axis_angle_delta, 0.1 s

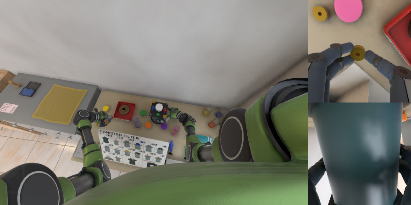R 444 -142 74, 33 93 -19, -94 34 1, 99, tips 0 -55 145, 12 61 146, -12 61 146. L 467 251 73, 3 -4 -100, 31 -95 5, 16, tips 0 16 144, 12 -18 146, -12 -16 146. Base. Head -14 63. Camera 89 -13 985, 44 -11 -89, -25 -97 0

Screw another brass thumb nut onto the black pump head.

right position: 0.0 -0.1 -1.0; rotation: -0.97 0.22 -0.08 0.7; gripper: 8.4; thumb: 0.0 4.1 -0.5; index: 0.0 -3.9 -0.1; middle: 0.0 -4.0 -0.1
left position: 0.0 -4.3 5.8; rotation: -0.01 0.00 -1.00 6.6; gripper: 0.1; thumb: 0.0 -1.5 -0.5; index: 0.0 1.5 -0.6; middle: 0.0 1.1 -0.4
base: 0.0 0.0 0.0
head: 0.1 0.0
